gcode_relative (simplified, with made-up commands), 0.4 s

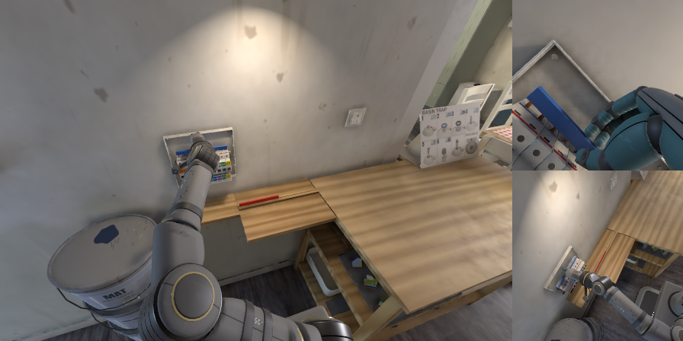R 655 146 1138, 60 -1 -80, 80 -1 60, 14, tips 13 26 104, 18 53 105, 3 53 104. Base. Head -17 38. Camera 21 135 1526, 75 -23 -62, -29 -96 0

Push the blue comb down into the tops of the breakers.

G91 G1 X3.8 Y-0.7 Z-6.4 A0.1 B0.2 C0.5 S13.2
M100 (middle) 1.0 0.7 1.0
